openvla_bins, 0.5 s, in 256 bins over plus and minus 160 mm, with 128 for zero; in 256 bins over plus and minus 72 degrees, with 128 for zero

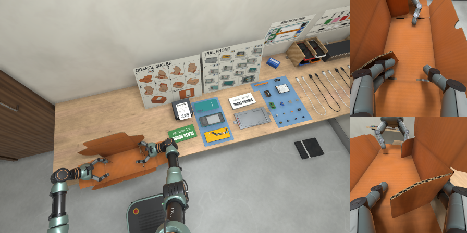R -241 231 1075, -92 26 29, -19 -95 24, 87, tips 0 -52 146, 12 51 146, -12 51 147. L -414 310 1021, 64 6 76, 30 90 -32, 59, tips 0 39 146, 12 -36 147, -12 -38 147. Base. Camera 1094, -3 -39 -92

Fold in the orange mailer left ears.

128 128 128 128 128 128 172 128 128 128 128 129 129 128 128 128 138 115 135 128 128 128 119 128 128 128 128 127 128 128 128 128 128 128 128
